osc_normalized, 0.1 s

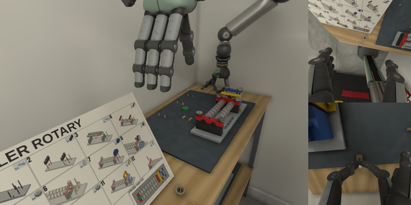R 477 -489 54, 1 -1 -100, 99 -12 1, 2, tips 0 -10 144, 23 97 134, 0 10 146, -23 94 136. L 402 256 389, 0 -1 -100, 0 -100 1, 126, tips 0 76 145, 23 -74 147, 0 -74 147, -23 -74 147. Base. Camera 258 549 473, 50 -76 -43, -85 -52 -6

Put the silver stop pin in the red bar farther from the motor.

[-0.002, 0.008, 0.066, 0.000, 0.000, 0.000, 1.00, 0.000, 0.000, 0.000, 0.000, -0.009, 0.007, 0.000, 0.000, 0.000, 0.000, -0.007, 0.003, 0.000, 0.000, 0.000, 0.000, 0.000, 0.000, -1.00, 0.000, 0.000, 0.000, 0.000, 0.000, 0.000, 0.000, 0.000, 0.000, 0.000, 0.000, 0.000, 0.000, 0.000, 0.000]
